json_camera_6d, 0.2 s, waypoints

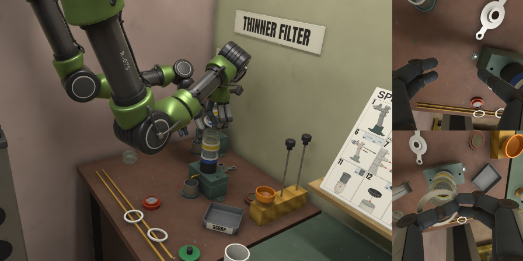R 63 -8 1109, -2 94 33, 48 30 -82, 0, tips 0 -6 129, 12 7 130, -12 6 130. L -21 25 1285, -6 91 42, 63 36 -69, 61, tips 0 40 138, 12 -38 140, -12 -38 139. Base. Camera 695, 5 -91 -42
{"right": {"position": [0.063, -0.008, 1.109], "rotation": [0.876, -0.138, 0.462, 0.482, 0.300, -0.823], "gripper": 0.000, "thumb": [0.000, -0.006, 0.129], "index": [0.012, 0.007, 0.130], "middle": [-0.012, 0.006, 0.130]}, "left": {"position": [-0.021, 0.025, 1.285], "rotation": [0.776, -0.222, 0.590, 0.628, 0.357, -0.692], "gripper": 0.061, "thumb": [0.000, 0.040, 0.138], "index": [0.012, -0.038, 0.140], "middle": [-0.012, -0.038, 0.139]}, "base": [0.000, 0.000, 0.000]}

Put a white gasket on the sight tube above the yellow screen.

{"right": {"position": [0.063, 0.000, 1.113], "rotation": [0.880, -0.113, 0.461, 0.474, 0.157, -0.866], "gripper": 0.000, "thumb": [0.000, -0.006, 0.129], "index": [0.012, 0.005, 0.128], "middle": [-0.012, 0.003, 0.128]}, "left": {"position": [-0.021, 0.025, 1.286], "rotation": [0.776, -0.222, 0.590, 0.628, 0.356, -0.692], "gripper": 0.061, "thumb": [0.000, 0.040, 0.138], "index": [0.012, -0.039, 0.140], "middle": [-0.012, -0.038, 0.140]}, "base": [0.000, 0.000, 0.000]}
